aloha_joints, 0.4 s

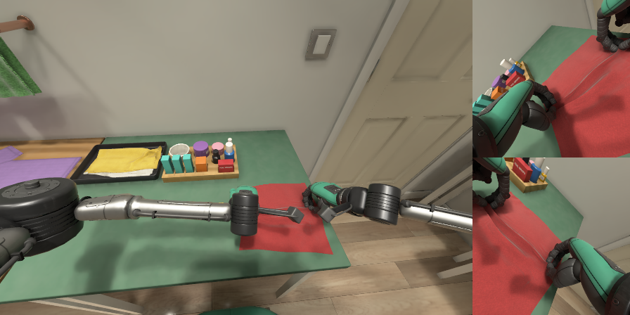R joints 71 89 -95 132 33 -41 59, 402 -273 792, 1 1 -100, 98 19 1, 0, tips 18 48 116, 22 62 123, 6 61 121, -10 40 62, -21 40 57. L joints 74 19 -96 113 25 -85 89, 405 -72 793, 1 0 -100, -99 17 -1, 3, tips 17 -46 117, 23 -64 123, 6 -64 122, -10 -40 62, -21 -40 56. Torso joints 227. Base. Head -5 36. Camera 151 -8 1280, 71 -7 -70, -9 -100 1
[1.284, 0.329, -1.677, 1.967, 0.442, -1.485, 1.553, 0.03, 0.017, -0.046, 0.117, 0.023, -0.064, 0.123, 0.006, -0.064, 0.122, -0.010, -0.040, 0.062, -0.021, -0.040, 0.056, 1.236, 1.549, -1.653, 2.308, 0.569, -0.715, 1.023, 0.00, 0.018, 0.048, 0.116, 0.022, 0.062, 0.123, 0.006, 0.061, 0.121, -0.010, 0.040, 0.062, -0.021, 0.040, 0.057, 0.227, 0.000, 0.000, 0.000, -0.087, 0.630]

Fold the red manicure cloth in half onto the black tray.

[1.284, 0.327, -1.676, 1.963, 0.444, -1.484, 1.551, 0.01, 0.017, -0.045, 0.120, 0.023, -0.058, 0.123, 0.006, -0.060, 0.123, -0.010, -0.040, 0.058, -0.021, -0.040, 0.053, 1.235, 1.548, -1.651, 2.308, 0.571, -0.719, 1.022, 0.40, 0.014, 0.020, 0.125, 0.025, 0.075, 0.127, 0.007, 0.071, 0.126, -0.010, 0.040, 0.066, -0.021, 0.040, 0.059, 0.227, 0.000, 0.000, 0.000, -0.087, 0.628]
